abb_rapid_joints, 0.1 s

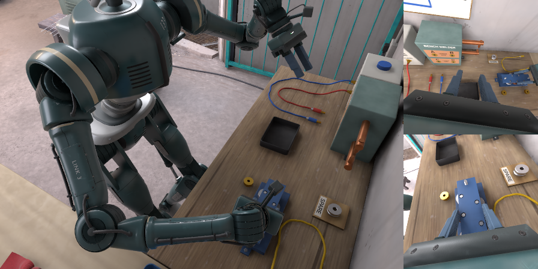R joints 47 32 -51 79 92 -71 117, 514 -81 57, -1 70 -71, 100 2 0, 52. L joints 39 48 -13 133 -127 101 33, 461 250 280, 69 -14 -71, -20 -98 0, 38. Torso joints 375. Base. Camera 596 -517 768, -37 59 -72, 86 52 -2
T_ROB_R: MoveAbsJ [47.1,32.0,-50.9,79.4,91.8,-71.1,117.1], vmax, fine, tool0;
T_ROB_R: g_MoveTo 51.9;
T_ROB_L: MoveAbsJ [38.7,47.7,-13.1,133.3,-127.5,100.6,33.0], vmax, fine, tool0;
T_ROB_L: g_MoveTo 37.8;
Set_torso [374.6];
Set_base [0.0,0.0,0.0];

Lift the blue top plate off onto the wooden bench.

T_ROB_R: MoveAbsJ [47.7,32.3,-50.7,80.5,91.9,-71.7,118.3], vmax, fine, tool0;
T_ROB_R: g_MoveTo 41.9;
T_ROB_L: MoveAbsJ [38.6,47.8,-13.0,133.4,-127.4,100.6,33.0], vmax, fine, tool0;
Set_base [-0.1,0.0,0.0];
